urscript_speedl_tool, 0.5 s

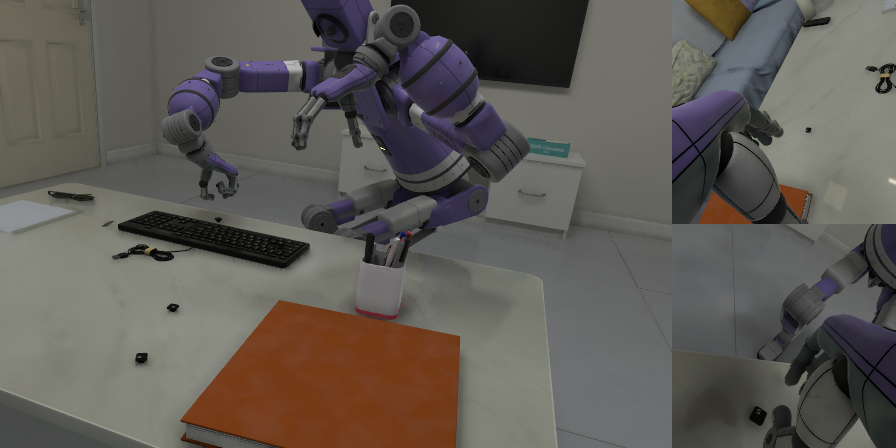R -272 384 1256, 0 100 0, 76 0 65, 12, tips 17 28 106, 18 66 108, 6 43 74, -10 40 66. L -1 146 894, 0 100 0, 90 0 43, 96, tips 15 12 123, 21 -106 124, 4 -106 125, -13 -107 122. Camera 890, 3 32 95, 100 -8 0

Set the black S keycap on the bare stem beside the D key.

speedl(in_tool([0.002, 0.000, 0.008, 0.01, -0.01, 0.05]), a=5) # right
rq_move(224) # right
set_thumb([0.000, 0.000, 0.000]) # right
set_index([0.000, 0.000, 0.000]) # right
set_middle([0.000, 0.000, 0.000]) # right
set_ring([0.000, 0.000, 0.000]) # right
speedl(in_tool([0.000, 0.000, 0.000, 0.00, 0.00, 0.00]), a=5) # left
rq_move(0) # left
set_thumb([0.000, 0.000, 0.000]) # left
set_index([0.000, 0.000, 0.000]) # left
set_middle([0.000, 0.000, 0.000]) # left
set_ring([0.000, 0.000, 0.000]) # left
